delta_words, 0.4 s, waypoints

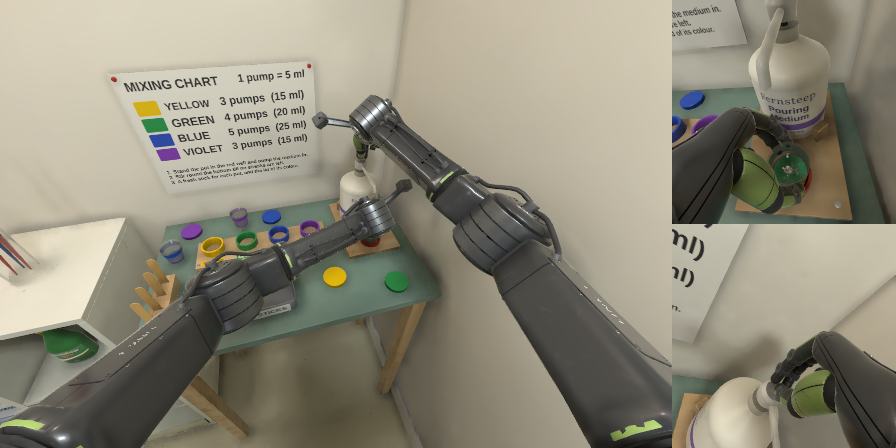R 69 361 651, 2 97 26, 15 -26 95, 0, tips 15 45 122, 24 56 126, 6 56 125, -10 41 66, -22 39 60. L 94 519 540, 38 88 28, 60 0 -80, 43, tips 15 -16 124, 24 -74 125, 6 -73 125, -10 -43 56, -22 -42 50. Base. Head 0 43. Camera 578, 0 68 73, 100 0 0

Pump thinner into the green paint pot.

R right 1 up 15 away 1 tipnear 1 open 10t500485504i500500500m500500500r500500500l500500499 L down 3 away 1 tipaway 0 close 15t500487499i499505499m500505499r500500500l501500500 B500500500
